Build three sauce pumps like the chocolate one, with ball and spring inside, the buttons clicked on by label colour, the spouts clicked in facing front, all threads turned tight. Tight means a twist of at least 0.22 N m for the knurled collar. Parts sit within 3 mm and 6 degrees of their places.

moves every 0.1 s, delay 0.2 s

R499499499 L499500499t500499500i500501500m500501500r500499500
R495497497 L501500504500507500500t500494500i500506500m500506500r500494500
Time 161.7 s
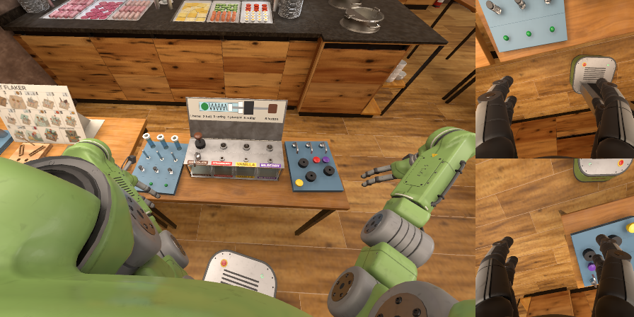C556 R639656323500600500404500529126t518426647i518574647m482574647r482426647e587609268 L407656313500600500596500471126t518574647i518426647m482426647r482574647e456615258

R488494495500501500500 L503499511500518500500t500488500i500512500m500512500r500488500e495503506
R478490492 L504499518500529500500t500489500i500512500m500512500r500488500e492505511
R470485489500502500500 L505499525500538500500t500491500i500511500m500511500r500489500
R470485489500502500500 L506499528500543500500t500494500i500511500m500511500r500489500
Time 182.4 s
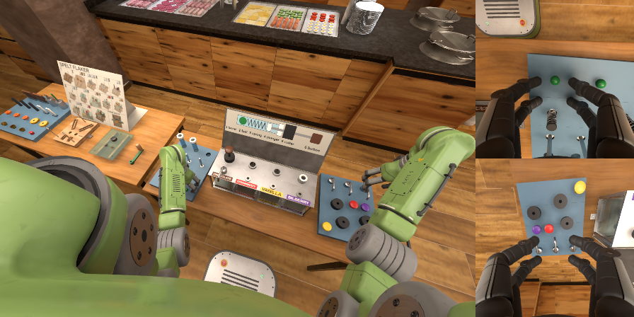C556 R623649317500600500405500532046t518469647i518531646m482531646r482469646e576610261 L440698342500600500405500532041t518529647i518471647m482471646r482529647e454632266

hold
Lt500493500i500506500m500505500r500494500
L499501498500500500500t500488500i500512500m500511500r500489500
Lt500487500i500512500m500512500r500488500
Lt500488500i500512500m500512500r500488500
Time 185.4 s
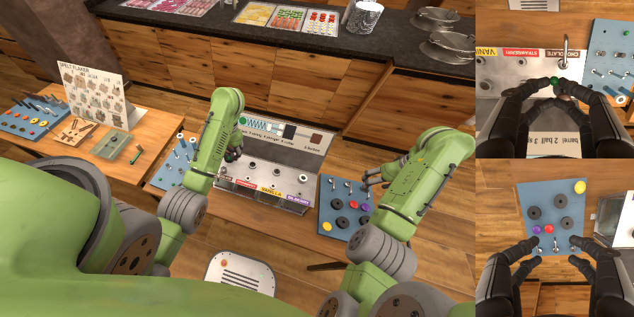C556 R623649317500600500405500532046t518469647i518531646m482531646r482469646e575610260 L499648352499600500405499532010t518512646i518485646m482494643r482506643e469610286

L560512491
L560511491
L561512491
L561512491
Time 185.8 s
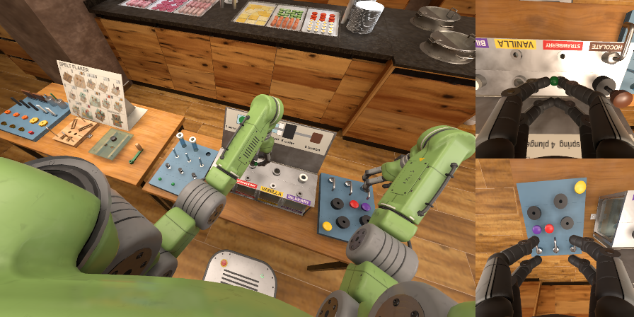C556 R623648317500600500405500532046t518469647i518531646m482531646r482469646e575610261 L526652348498600500405499532010t518512646i518485646m482494643r482506643e482610291

L560511491
L559511491
L555512491
L542512493
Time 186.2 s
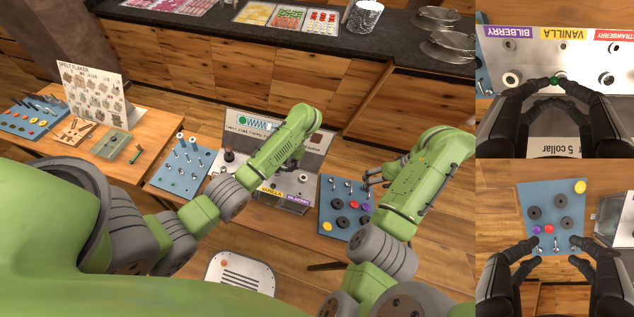C556 R623648317500600500405500532046t518469647i518531646m482531646r482469646e575610260 L553657344498600500405498532010t518512646i518485646m482494643r482506643e499609295

L527512496
L512510499
L502508500
L497505500
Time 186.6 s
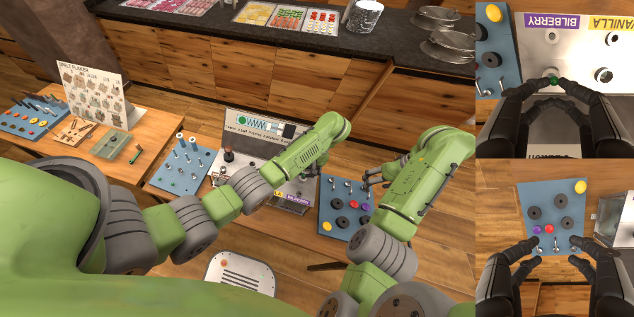C556 R623648317500600500405500532046t518469647i518531646m482531646r482469646e575610260 L569662341498600500405498532010t518512646i518485646m482494643r482506643e507606296

L497501500
hold
hold
hold
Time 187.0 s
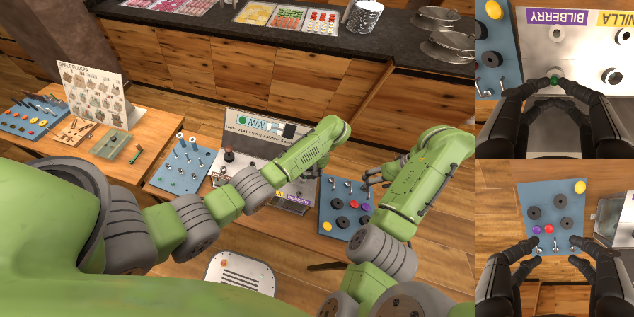C556 R623648317500600500405500532046t518469647i518531646m482531646r482469646e575610260 L570664342499600500405499532010t518512646i518485646m482494643r482506643e507608296

hold
hold
L497499500
hold
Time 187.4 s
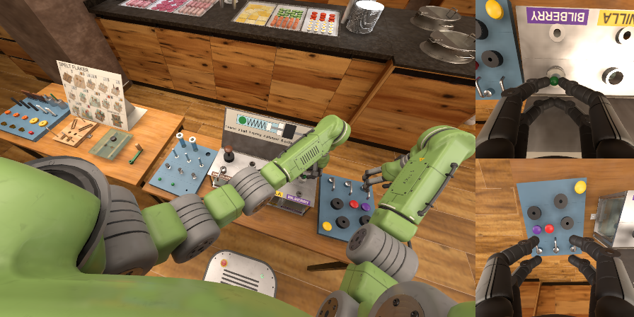C556 R623648317500600500405500532046t518469647i518531646m482531646r482469646e575610260 L569664342500600500405499532010t518512646i518485646m482494643r482506643e507608296

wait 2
Lt500494498i500509497m500504498r500496498
Lt500501500i500501500m500501500r500499500
Li500499500m500499500r500501500
Lt500501500i500498500m500498500r500502500
Lt500501500i500498500m500498500r500502500
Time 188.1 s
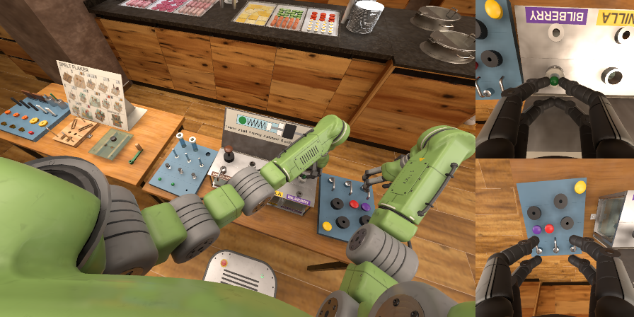C556 R623648317500600500405500532046t518469647i518531646m482531646r482469646e575610260 L569664342500600500405499532012t518513647i518485647m482493644r482507644e507608296

Lt500503500i500497500m500497500r500503500
Lt500508500i500493500m500490502r500510502
L498498499i500494500m500489502r500511502
L494489499i500497500m500490502r500510502
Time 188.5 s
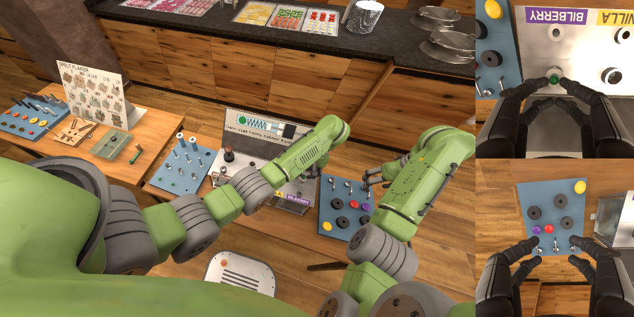C556 R623648317500600500405500532046t518469647i518531646m482531646r482469646e575610260 L569664342500600500405500532018t518516647i518482647m482491644r482509644e507608296

L488478500
L476468502m500496501r500504501
L462463504
L450470506
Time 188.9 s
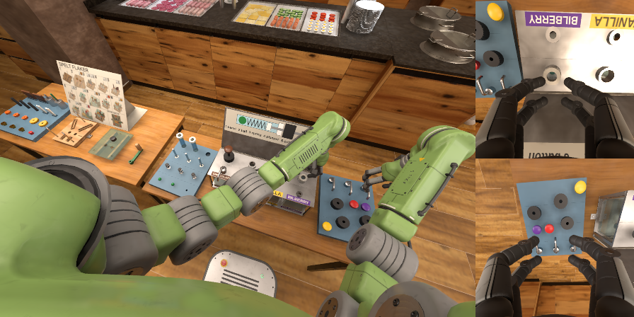C556 R623648317500600500405500532046t518469647i518531646m482531646r482469646e575610260 L566658342500600500405500532028t518522647i518477647m482480646r482520646e503607296

L442481507
Re501501501 L438491508e464498493
L437497509
L437500508
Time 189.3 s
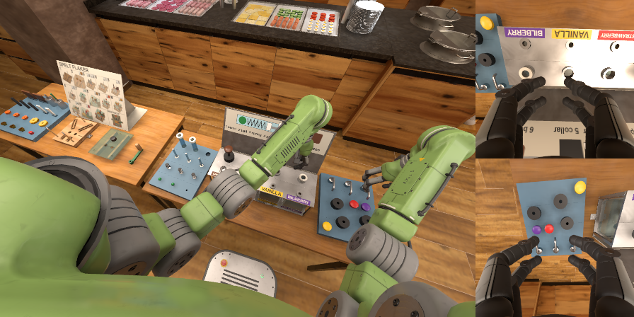C556 R623648317500600500405500532046t518469647i518531646m482531646r482469646e575610261 L544647345501600501405501532028t518522647i518478647m482478646r482522646e488607293

L437501508
L437500508
L437501508
L437501508
